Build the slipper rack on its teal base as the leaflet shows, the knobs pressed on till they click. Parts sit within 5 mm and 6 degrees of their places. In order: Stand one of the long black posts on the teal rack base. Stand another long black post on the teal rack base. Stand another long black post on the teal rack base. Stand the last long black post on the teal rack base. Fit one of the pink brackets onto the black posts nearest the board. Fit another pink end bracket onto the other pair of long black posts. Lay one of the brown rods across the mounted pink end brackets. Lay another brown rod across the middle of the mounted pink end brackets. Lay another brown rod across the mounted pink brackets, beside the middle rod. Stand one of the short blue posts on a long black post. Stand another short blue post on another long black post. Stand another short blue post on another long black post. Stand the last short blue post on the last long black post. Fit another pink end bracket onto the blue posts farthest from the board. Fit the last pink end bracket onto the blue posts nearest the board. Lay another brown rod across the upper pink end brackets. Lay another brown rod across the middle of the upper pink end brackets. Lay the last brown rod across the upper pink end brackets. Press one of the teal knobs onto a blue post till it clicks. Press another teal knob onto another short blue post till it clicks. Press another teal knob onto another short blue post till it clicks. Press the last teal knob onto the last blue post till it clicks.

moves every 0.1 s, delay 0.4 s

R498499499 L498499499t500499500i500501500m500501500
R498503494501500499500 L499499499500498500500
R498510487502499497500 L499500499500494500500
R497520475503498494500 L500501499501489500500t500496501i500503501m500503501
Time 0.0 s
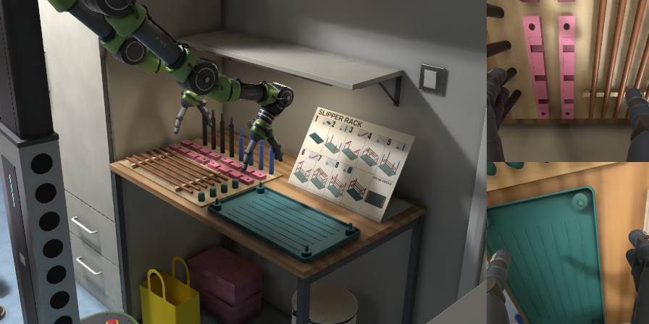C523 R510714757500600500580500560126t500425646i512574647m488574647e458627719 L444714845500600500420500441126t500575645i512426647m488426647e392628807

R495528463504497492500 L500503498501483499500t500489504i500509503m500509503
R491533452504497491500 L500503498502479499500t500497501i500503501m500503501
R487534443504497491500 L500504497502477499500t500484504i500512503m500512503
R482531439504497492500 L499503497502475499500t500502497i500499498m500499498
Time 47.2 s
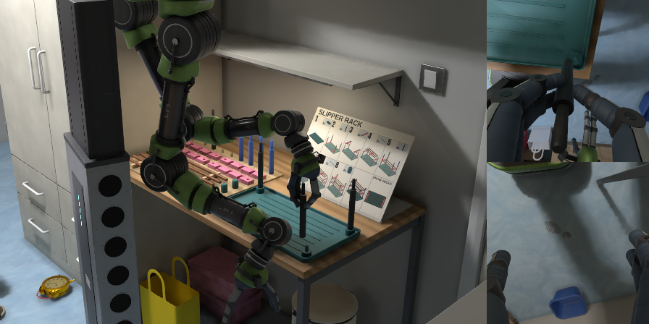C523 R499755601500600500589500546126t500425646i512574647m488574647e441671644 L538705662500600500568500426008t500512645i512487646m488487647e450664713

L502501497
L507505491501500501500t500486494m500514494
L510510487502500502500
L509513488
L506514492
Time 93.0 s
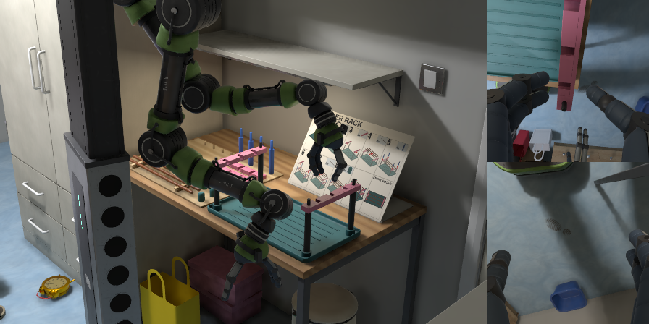C523 R500734601500600500589500546126t500425646i512574647m488574647e441651644 L554683670500600504568502426041t500529645i512471647m488471647e462637713

hold
hold
L495498511501502499500
L490498523501505499500
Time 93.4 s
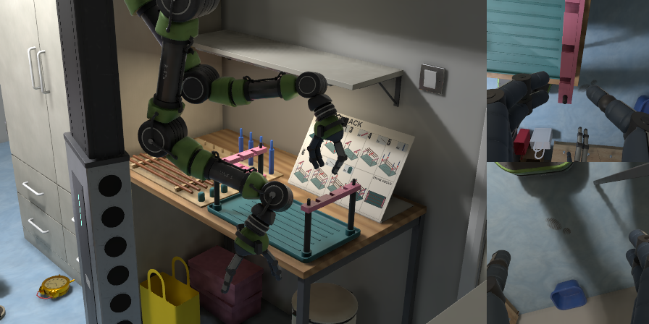C523 R500730601500600500589500546126t500425646i512574647m488574647e441646644 L554680670500600504567502426041t500529645i512471647m488471647e461632713

L483497539501508498500
L478496552502511498500i500501500
L473496562502512497500m500501500
L471496567503513497500
L469497569503513496500t500496499i500503499m500503499
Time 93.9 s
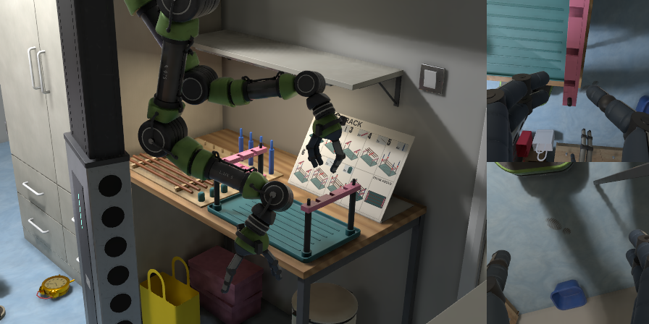C523 R500730601500600500589500546126t500425646i512574647m488574647e441646644 L552680675501600504565502424041t500529645i512471647m488471647e459634716

L468498570504514496500t500500501i500501500m500501500
L467499570504514496500t500497500i500503500m500503500
L467499570505513497500t500501500i500500501m500499500
L466500569505513497500i500499500m500500501
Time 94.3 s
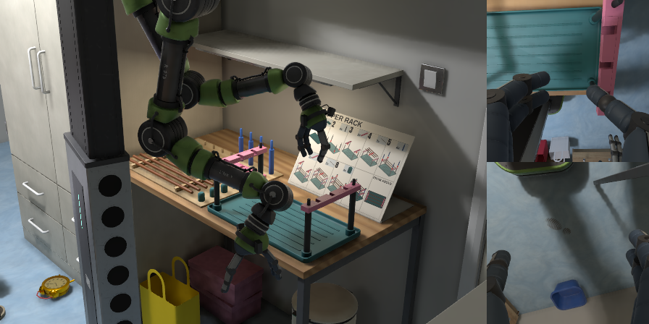C523 R500730601500600500589500546126t500425646i512574647m488574647e441646644 L544679695506600506554502416040t500529645i512473647m488472646e448641724

L465501569506512497500t500500501i500499500
L464502568506512496500
L463503567506512496500t500500501i500501500m500501500
L462505566507511496500t500499500
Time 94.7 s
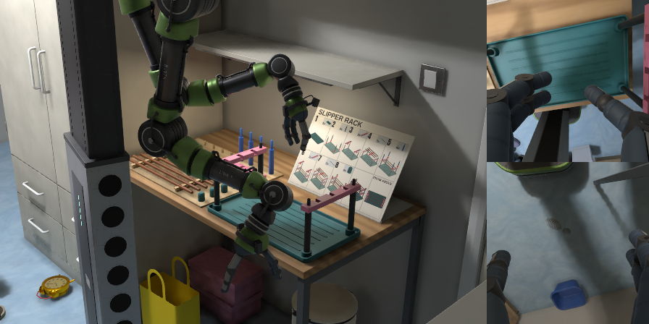C523 R500730601500600500589500546126t500425646i512574647m488574647e441646644 L534679717511599509541504409038t500528645i512474647m488473646e437645731

L460507565508511496500
L458509564508510496500
L457511562509510496500t500499500i500501500m500501500
L455513560509510496500
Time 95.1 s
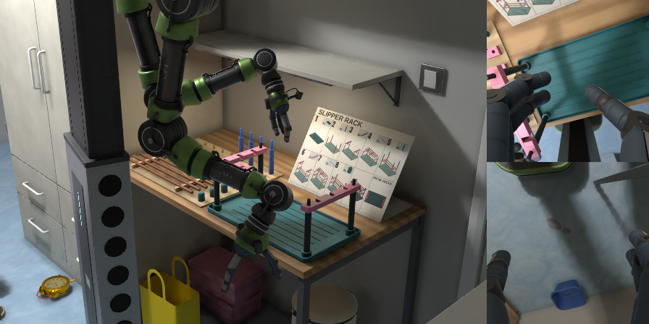C523 R500730601500600500589500546126t500425646i512574647m488574647e441646644 L523680738517598513529508405037t500528646i512474647m488473647e426648735

L454516558509510496500t500498500
L451519555509511497500i500501500m500502500
L449523552510511499500
L447527548510512500500i500501500
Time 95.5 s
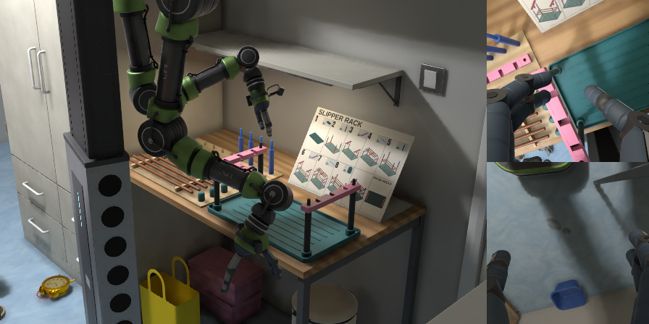C523 R500730601500600500589500546126t500425646i512574647m488574647e441646644 L510683758524595519519515403036t500527646i512475647m488474647e416649734

L446530544510514501500t500498500
L445534540509515503500t500499500i500502500m500501500
L443537535509516504500t500499500i500501500
L442540529508516506500i500502500m500501500
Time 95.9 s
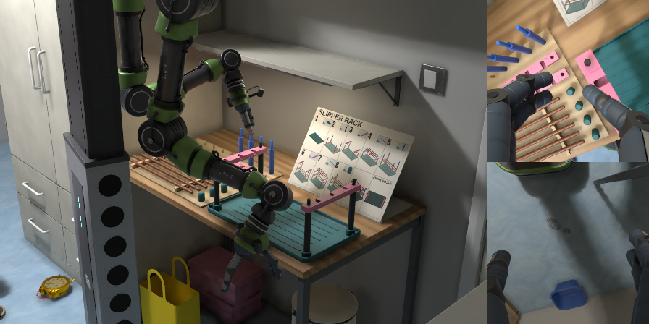C523 R500730601500600500589500546126t500425646i512574647m488574647e442646644 L495690775529592525508524403033t500525646i512475647m488476647e408649730

L440542524507517507500t500499500i500501500
L438541520506517509500i500501500m500502500
L436540517505518510500t500499500m500501500
L434537514503519511500t500499500i500501500m500502500
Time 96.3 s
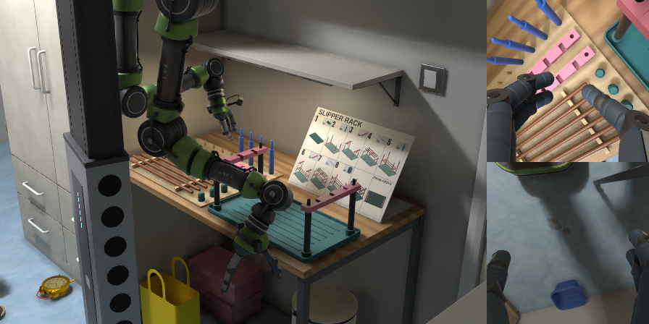C523 R499730601500600500589500546126t500425646i512574647m488574647e441646644 L478700787531591528491533406031t500524646i512477647m488477647e404648724

L433535511502519511500t500499500
L431532510501520512500i500501500
L430530508500520512500t500499500
L429528506498520513500i500501500m500501500
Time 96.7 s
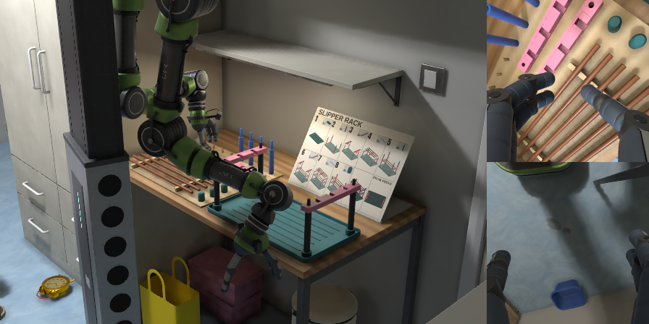C523 R499730601500600500589500546126t500425646i512574647m488574647e441646644 L459713793529592527471536411028t500523646i512478647m488478647e404648719

L429527505497520513500t500499500
L432524503496519512500i500501500
L438521503496518511500
L450516502497514509500
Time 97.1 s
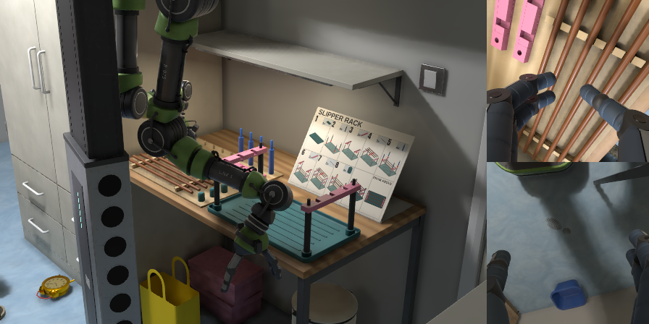C523 R499730601500600500589500546126t500425646i512574647m488574647e441646644 L437723795523595522449531420026t500522646i512479647m488479647e406647717

L463511502498511507500
L477506501
L488503501499503503500
L495501500
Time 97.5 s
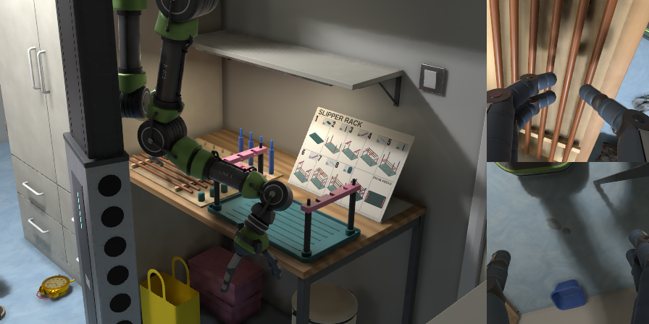C523 R499730601500600500589500546126t500425646i512574647m488574647e441646644 L418730796517598514431521431025t500521646i512479646m488480647e410648718

hold
hold
hold
hold
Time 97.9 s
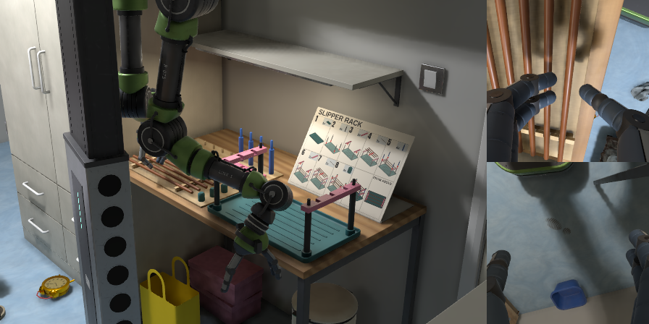C523 R499730601500600500589500546126t500425646i512574647m488574647e441646644 L412731796514598511427518434025t500521646i512479646m488480647e410648719

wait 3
L501506500t500499500i500501500m500501500
L502513501i500500501
L503520502t500496498i500503499m500503499
L503524503501500500500t500496500i500503500m500504500
L503523503t500495500i500506500m500505500
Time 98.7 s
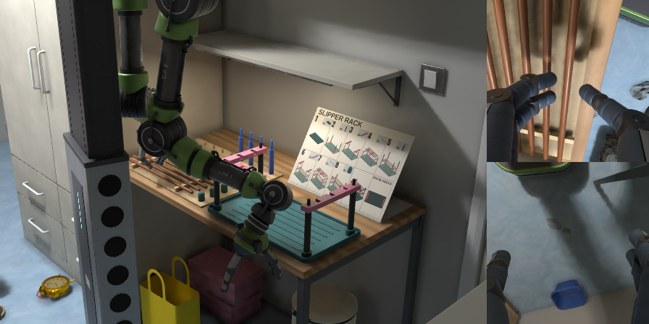C523 R499730601500600500589500546126t500425646i512574647m488574647e441646644 L412732796513598511427517434025t500521646i512480646m488480647e410648719

L502520502m500504500
L502513501t500496500i500505500m500505500
Lt500495500i500506500m500505500
L500502500i500505500m500505500
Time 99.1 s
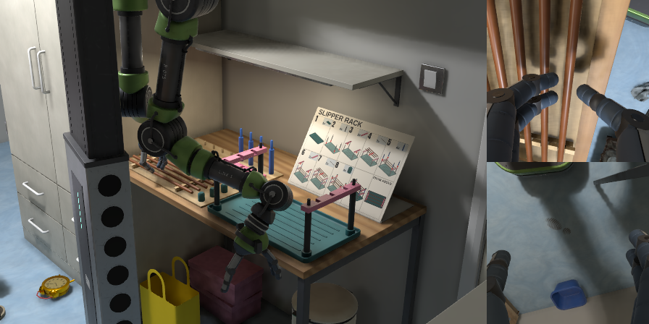C523 R499730601500600500589500546126t500425646i512574647m488574647e441646644 L413738797513598512427517434017t500517645i512483647m488483647e410648722

Lt500501500i500502500m500501500
Lt500496498i500504498m500504498
Lt500491496i500507497m500507497
Lt500486494i500509496m500509496
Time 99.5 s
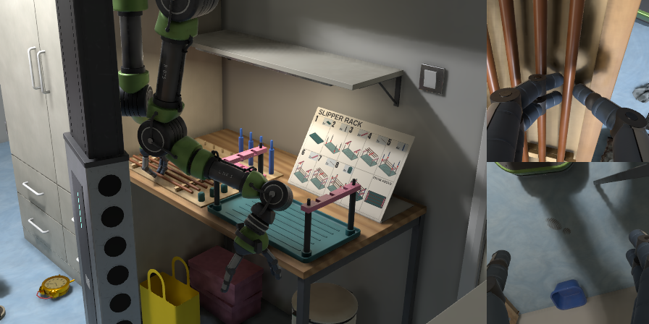C523 R499730601500600500589500546126t500425646i512574647m488574647e441646644 L414742797513598512427518434009t500513646i512488647m488488647e411648724

hold
L500498500i500509496m500509496
L501491500
L503482500500500499500i500510496
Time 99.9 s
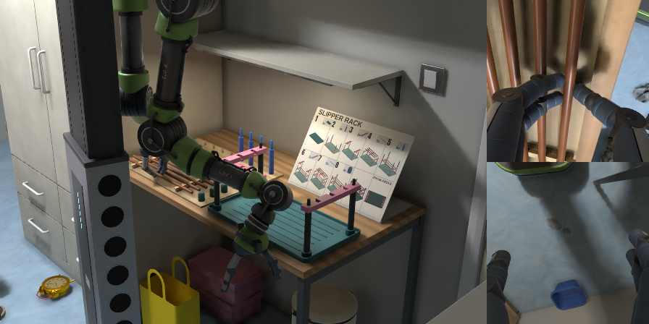C523 R499730601500600500589500546126t500425646i512574647m488574647e441646644 L414742797513598512427518434007t500513645i512489647m488489646e411648724

L511475501500500496500
L520472502500500493500
L534468503501499488500
L545464503501499485500
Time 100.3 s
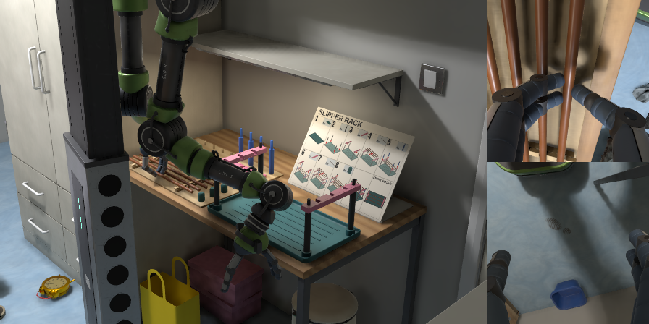C523 R499730601500600500589500546126t500425646i512574647m488574647e441646644 L414740797513598512427518434007t500512645i512489646m488489646e410648723

L554460502502499482500
L559458501502499482500
L562459498502499482500
L564459495502499483500
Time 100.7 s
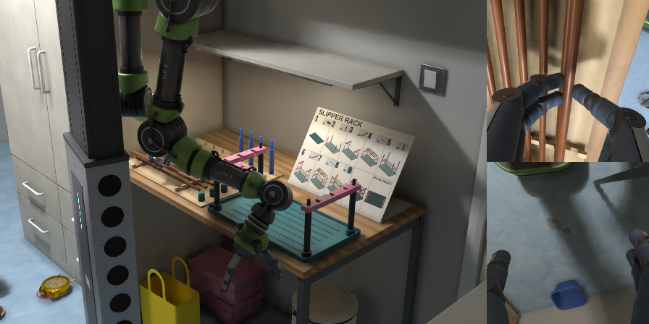C523 R499730601500600500589500546126t500425646i512574647m488574647e441646644 L423730798523597513430525434007t500512645i512489646m488489646e410648721

L565461491502499485500
L566462488502499487500
L566465483502499490500
L566468478503499492500
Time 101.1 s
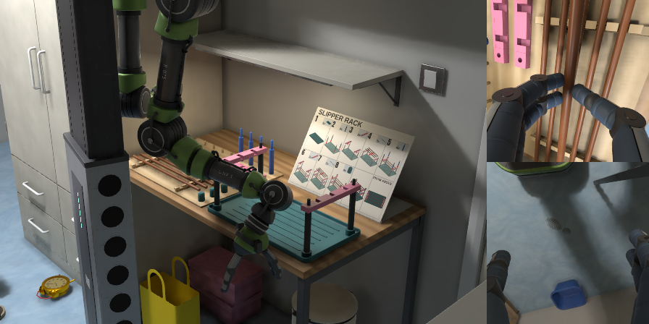C523 R499730601500600500589500546126t500425646i512574647m488574647e441646644 L442718798539591516436539434007t500512645i512489646m488489646e408648719

L565472471503499496500
L565475466503499498500
L564477461504500500500
L562480457504500501500
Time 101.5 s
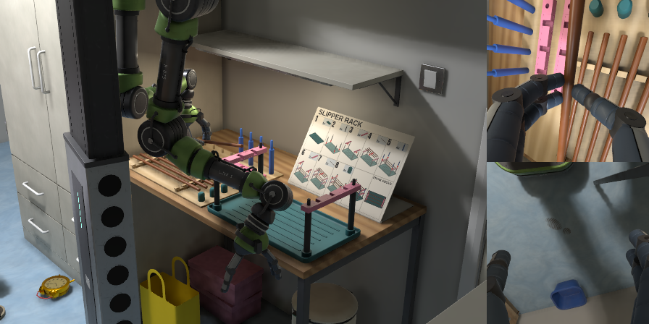C523 R499730601500600500589500546126t500425646i512574647m488574647e441646644 L463706794549585519442548434007t500512645i512489646m488489646e405648720

L560482453504500501500
L558484450504499502500
L556486447504499502500
L553489443505499503500
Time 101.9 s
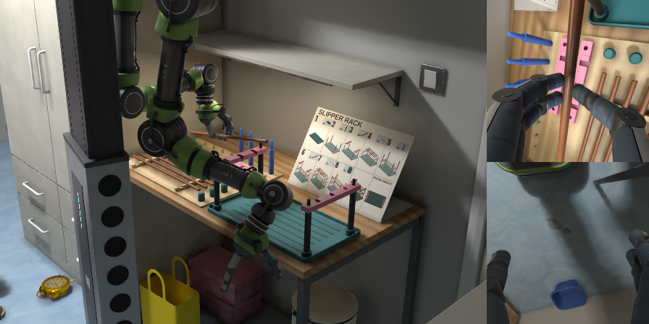C523 R499730601500600500589500546126t500425646i512574647m488574647e441646644 L483699784549584523442551436007t500512645i512489646m488489646e402648724

L551491440505500503500
L549494438505500503500
L547496437504500503500
L547499437503500504500
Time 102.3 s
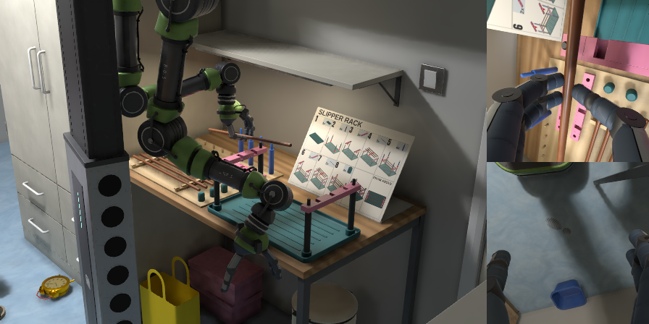C523 R499730601500600500589500546126t500425646i512574647m488574647e441646644 L500695768546584527442552438007t500512645i512489646m488489646e406649730

L546502437502501504500
L546505438502501504500
L543507442501501504500
L539508447501501504500
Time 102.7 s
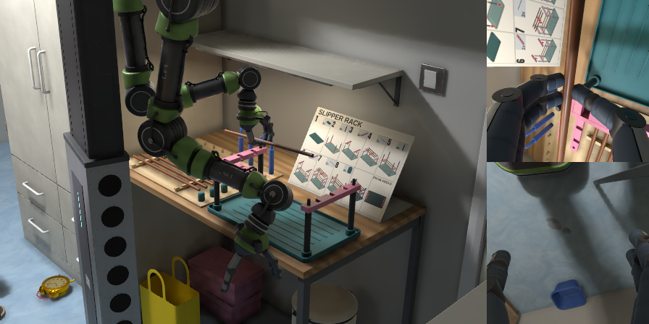C523 R500730601500600500589500546126t500425646i512574647m488574647e441646644 L516693749543585532440553440007t500512645i512489646m488489646e417649733

L531507458
L522505469500501502500
R498499500 L512503482
L505501491499500501500
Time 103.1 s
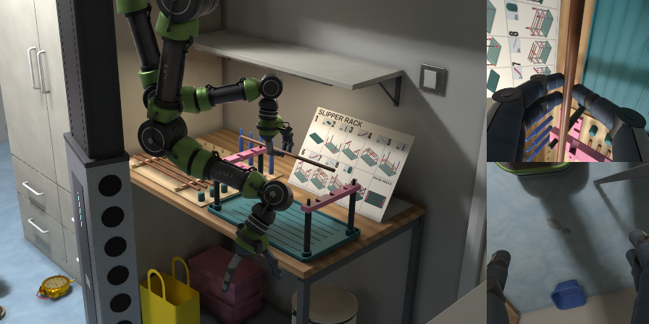C523 R500730601500600500589500546126t500425646i512574647m488574647e441646644 L530696731539586534437551442007t500512645i512489646m488489646e434646731

hold
hold
hold
hold
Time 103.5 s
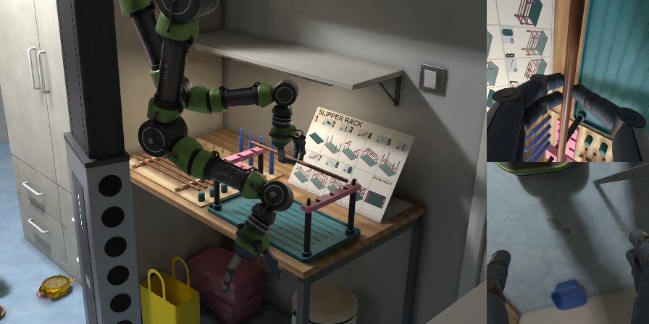C523 R500730601500600500589500546126t500425646i512574647m488574647e441646644 L536697723537586534436550442007t500512645i512489646m488489646e441644728

hold
hold
L498499501t500489496
hold
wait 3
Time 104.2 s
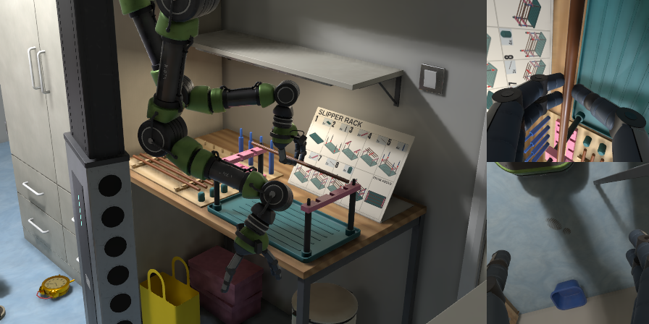C523 R499730601500600500589500546126t500425646i512574647m488574647e441646644 L536697723537587533435550442007t500512645i512489646m488489646e441644728

L498505500
L498511500500500499500
L498515500
L498515500
L498515500
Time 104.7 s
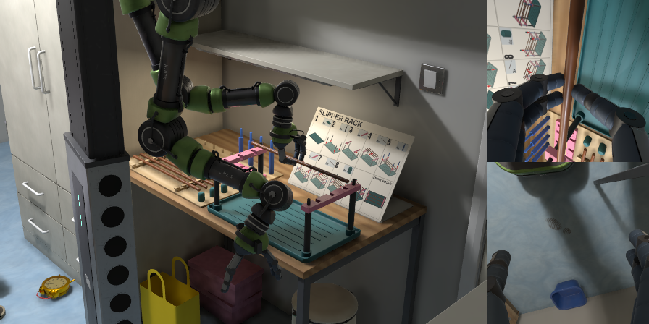C523 R499730601500600500589500546126t500425646i512574647m488574647e441646644 L536697723537587533435550442007t500512645i512489646m488489646e441644728

L498515500
hold
L499506501
hold
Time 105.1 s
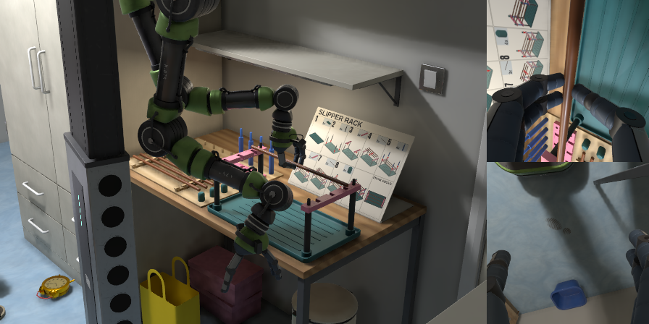C523 R499730601500600500589500546126t500425646i512574647m488574647e441646644 L536702723537587533436550442007t500512645i512489646m488489646e441644728

hold
hold
Lt500492497i500508497m500507498
Lt500497499i500503499m500502499
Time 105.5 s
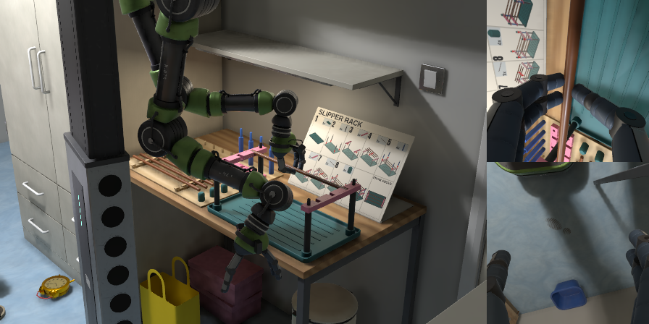C523 R499730601500600500589500546126t500425646i512574647m488574647e441646644 L535705723537587533436550442007t500512645i512489646m488489646e441644728

L499499500t500501500i500499500m500499500
Lt500502500i500498500m500498500
Lt500503500i500497500m500497500
Lt500504500i500496500m500496500
Lt500505500i500495500m500496500
hold
Lm500498500
hold
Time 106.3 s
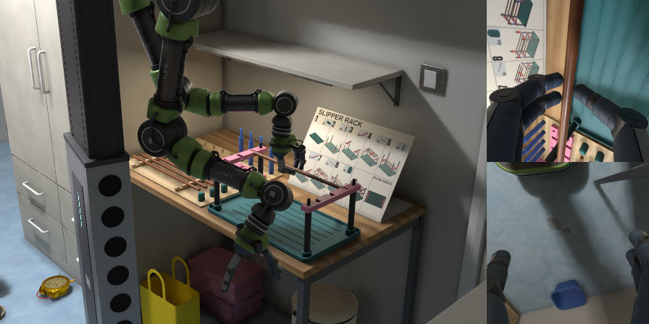C523 R499730601500600500589500546126t500425646i512574647m488574647e441646644 L536705723537587533436550442013t500516645i512485647m488485646e441644728

Lm500499500
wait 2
L495491497t500501500i500499500m500499500
L491482495t500502500m500498500
L486477498500500499500
L482477506i500499500
L477480519501499497500
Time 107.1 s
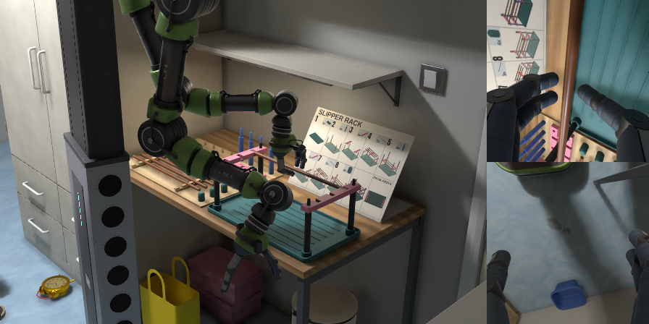C523 R499730601500600500589500546126t500425646i512574647m488574647e441646644 L536705723537587533436550442021t500519645i512481647m488482647e441644728

L471483532501499497500
L465485544501499496500
L459487553500499496500
L455489557500499496500
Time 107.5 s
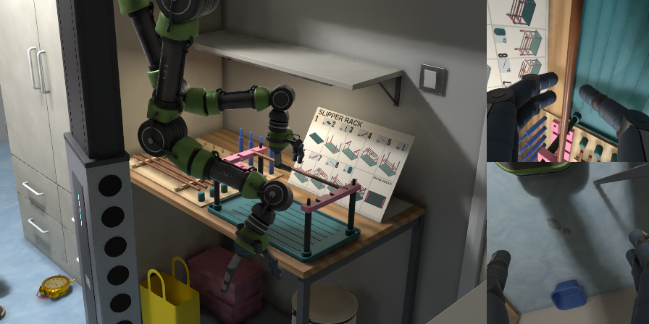C523 R499730601500600500589500546126t500425646i512574647m488574647e441646644 L532699723538586533436550442024t500521645i512480647m488480647e435646729

L453492559500499497500
L452496559500499497500
L452500558
L450505557
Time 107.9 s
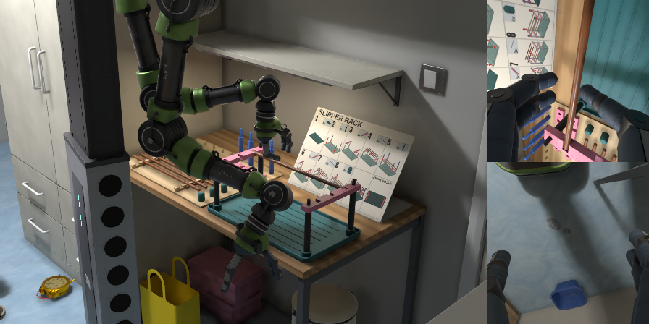C523 R499730601500600500589500546126t500425646i512574647m488574647e441646644 L521694737541585534439553441024t500521645i512480647m488480647e421648732

L450509555500500501500
L449515553499500502500
L448519551498500504500
L447524548497499505500
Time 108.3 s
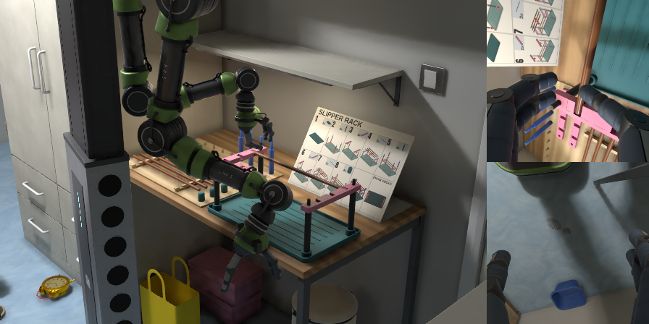C523 R499730601500600500589500546126t500425646i512574647m488574647e441646644 L507693755544584533441555441024t500521645i512480647m488480647e407649732

L447528545497499506500
L447532542496500507500
L446534539496500508500
L443535535495500509500
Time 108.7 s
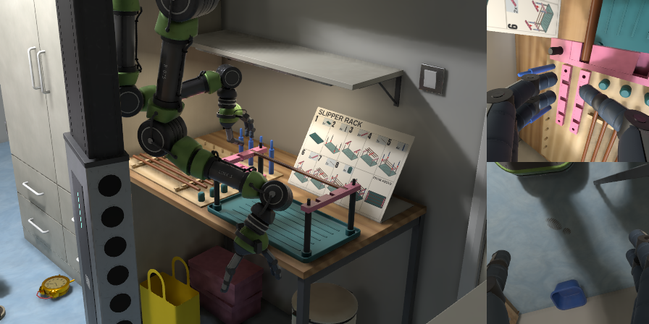C523 R499730601500600500589500546126t500425646i512574647m488574647e441646644 L491698772542585532439552440024t500521645i512480647m488480647e401648727

L441534532495500509500
L438533528495500509500
L436531525495500509500
L434529522495501509500
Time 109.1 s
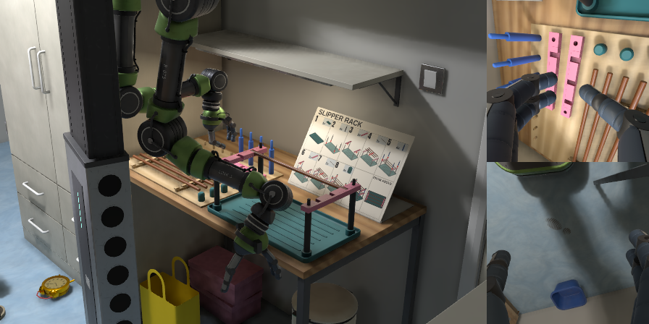C523 R499730601500600500589500546126t500425646i512574647m488574647e441646644 L475707785536589528436545438024t500521645i512480647m488480647e401648723

L433528519495501509500
L432526517495501509500
L432525515495500509500
L435522513495500509500
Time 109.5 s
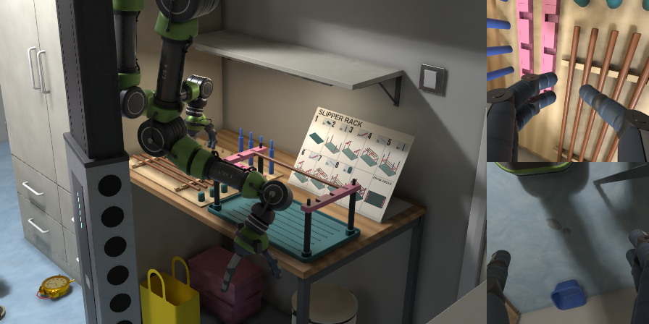C523 R499730601500600500589500546126t500425646i512574647m488574647e441646644 L455718793528593522432535436024t500521645i512480647m488480647e405648721

L440520511496500508500
L452515508497500507500
L464511506498500505500
L478506504
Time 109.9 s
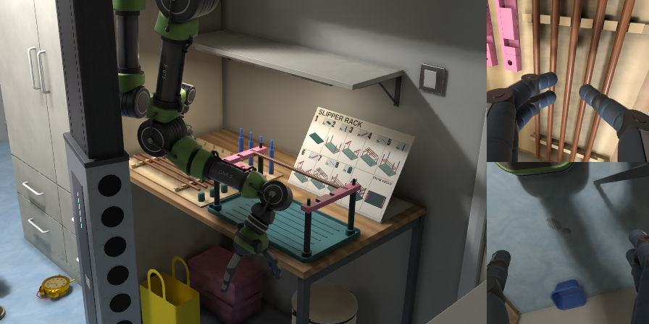C523 R499730601500600500589500546126t500425646i512574647m488574647e441646644 L434726799520597516429526435024t500521645i512480647m488480647e408648722

hold
hold
hold
hold
